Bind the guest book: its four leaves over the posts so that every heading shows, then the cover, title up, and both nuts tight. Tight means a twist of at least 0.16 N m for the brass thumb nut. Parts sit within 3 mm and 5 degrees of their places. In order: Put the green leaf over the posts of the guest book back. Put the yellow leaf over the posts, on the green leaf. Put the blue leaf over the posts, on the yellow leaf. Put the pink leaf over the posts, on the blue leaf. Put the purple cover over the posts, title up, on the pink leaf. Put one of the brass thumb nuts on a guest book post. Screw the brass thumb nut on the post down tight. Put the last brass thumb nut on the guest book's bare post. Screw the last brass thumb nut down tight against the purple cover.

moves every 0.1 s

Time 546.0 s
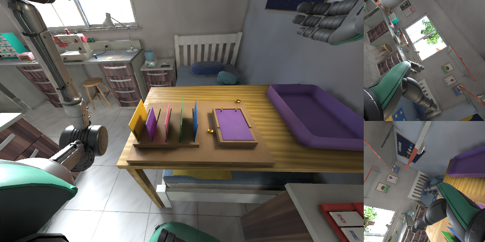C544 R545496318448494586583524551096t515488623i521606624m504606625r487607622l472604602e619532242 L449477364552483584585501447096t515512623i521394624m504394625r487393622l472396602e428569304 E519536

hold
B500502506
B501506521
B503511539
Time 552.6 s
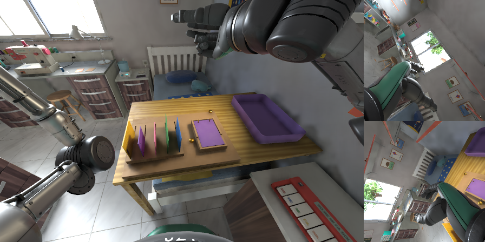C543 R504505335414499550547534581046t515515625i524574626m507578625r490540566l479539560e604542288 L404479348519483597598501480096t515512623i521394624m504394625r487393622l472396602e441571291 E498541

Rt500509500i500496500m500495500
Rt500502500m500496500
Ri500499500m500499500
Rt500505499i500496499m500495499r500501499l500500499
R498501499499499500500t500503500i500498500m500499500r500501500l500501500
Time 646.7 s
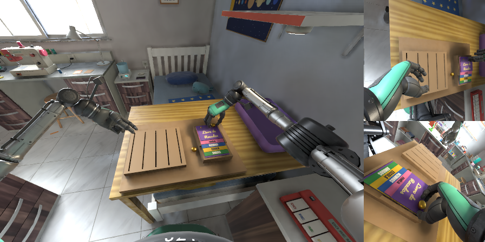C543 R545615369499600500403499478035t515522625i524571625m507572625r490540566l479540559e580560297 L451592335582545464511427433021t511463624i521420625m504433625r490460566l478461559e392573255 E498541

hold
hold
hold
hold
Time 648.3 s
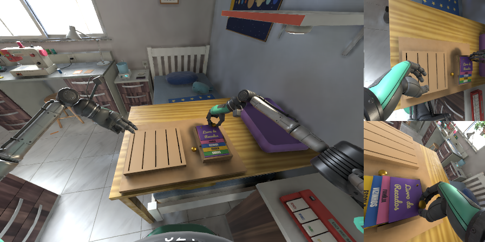C543 R545616370501600499415501553017t513530624i524562626m506561626r491540564l479540558e598566284 L451591335582545464511427433021t511463624i521420625m504433625r490460566l478461559e391573255 E498541

R499500498501548500500r500500497
R498500497500548500500i498491497r500500497l500500498
R498500498500548500500t504512497l500500498
R498500498500548500500m500493497r500500497l501501498
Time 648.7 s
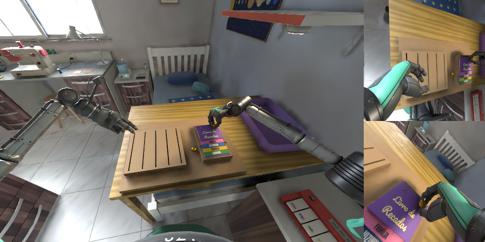C543 R545616369500600500470500595016t513530624i524563626m506561625r491540561l479540555e604568277 L451591335582545464511427433021t511463624i521420625m504433625r490460566l478461559e391573255 E498541

R498499499500548499500r500500497l501501498
R498500499500548499500
R498499499500548499500r499501498l500500498
R498499500500548499500e465509519
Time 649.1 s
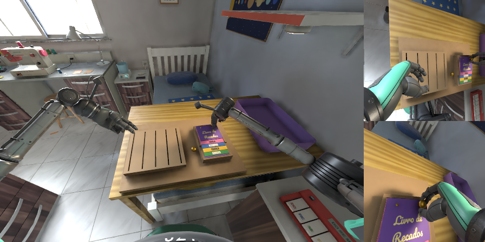C543 R545616369499600500539501592017t514530624i524563625m506561625r490540558l479541553e595574281 L451591335582545464511427433021t511463624i521420625m504433625r490460566l478461559e391573255 E498541

R499499502500548499500
R500499503500545498500m500494498r500501499l500501499
R500499501499529498500
R500499500499511499500
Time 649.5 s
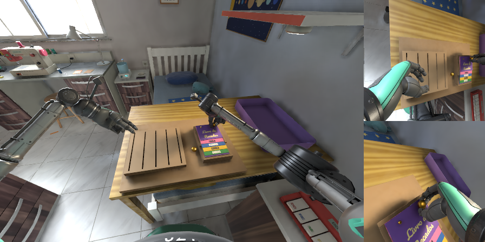C543 R545616369500600500579500561017t514530624i524562625m506560625r490541557l478541552e581576288 L451591335582545464511427433021t511463624i521420625m504433625r490460566l478461559e392573255 E498541

Rr500501499
hold
hold
Rr499502499l500500499
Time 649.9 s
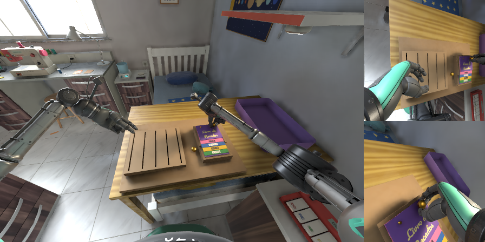C543 R545616370500600500579500561017t514530624i524562625m506560625r490542556l478542551e580576288 L451591335582545464511427433021t511463624i521420625m504433625r490460566l478461559e391573255 E498541

hold
R500498500
hold
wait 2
Rt501507498i499495499m500497499
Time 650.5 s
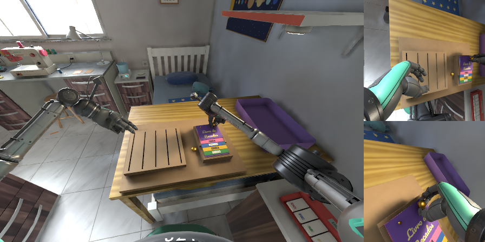C543 R545616370500600500579500561017t514530624i524562625m506560625r490543556l478542551e580576288 L451591335582545464511427433021t511463624i521420625m504433625r490460566l478461559e391573255 E498541

R500499500500498500500t500501500i500499500m500499500
R500499500500496500500t500499500i500501500m500501500
R500499500500494500500t500499500i500502500m500502500
R499499500500493500500t500498500i500502500m500503500
